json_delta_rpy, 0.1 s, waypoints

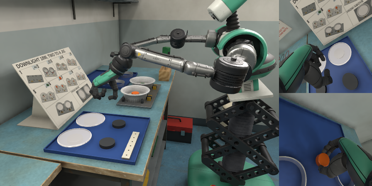R 780 -152 816, 0 0 -100, 87 -49 1, 35, tips 15 21 124, 24 71 125, 6 71 125, -10 41 57, -22 40 52. L 591 469 904, -1 0 -100, -98 -18 1, 14, tips 17 -26 106, 18 -68 108, 6 -44 74, -10 -40 66, -21 -39 59. Base. Camera 279 1168 1229, 22 -91 -36, -97 -24 0

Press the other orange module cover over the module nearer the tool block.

{"right": {"position": {"x": -0.1, "y": -0.5, "z": 4.6}, "rotation": {"roll": 0.0, "pitch": -0.3, "yaw": 0.1}, "grip": 0.22, "thumb": {"thumb_x": 2.1, "thumb_y": 19.6, "thumb_z": -4.5}, "index": {"index_x": -1.6, "index_y": -9.4, "index_z": -2.0}, "middle": {"middle_x": 0.0, "middle_y": -8.9, "middle_z": -3.0}, "ring": {"ring_x": 0.0, "ring_y": 0.4, "ring_z": -0.8}, "little": {"little_x": 0.0, "little_y": 0.9, "little_z": -0.9}}, "left": {"position": {"x": -0.1, "y": -0.6, "z": -0.2}, "rotation": {"roll": -0.1, "pitch": 0.0, "yaw": -0.1}, "grip": 0.16, "thumb": {"thumb_x": -0.1, "thumb_y": 0.7, "thumb_z": -0.4}, "index": {"index_x": -0.3, "index_y": -0.2, "index_z": -0.2}, "middle": {"middle_x": 0.0, "middle_y": 0.1, "middle_z": -0.5}, "ring": {"ring_x": 0.0, "ring_y": 0.0, "ring_z": -0.5}, "little": {"little_x": 0.2, "little_y": 0.0, "little_z": -0.9}}, "base": {"forward": 0.0, "left": -0.7, "turn_left": 0.0}}
